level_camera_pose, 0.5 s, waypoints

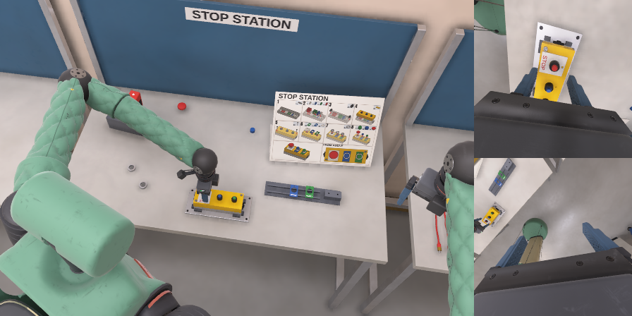R 441 877 424, 0 100 0, 80 0 -59, 110. L -88 1420 773, 0 100 0, 15 0 99, 59. Base. Camera 1525, 1 84 54, 100 -2 0
R610719356500600500580500441110 L478855443500600500515500599059 B500500500

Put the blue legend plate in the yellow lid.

L516857450500600500516500599067
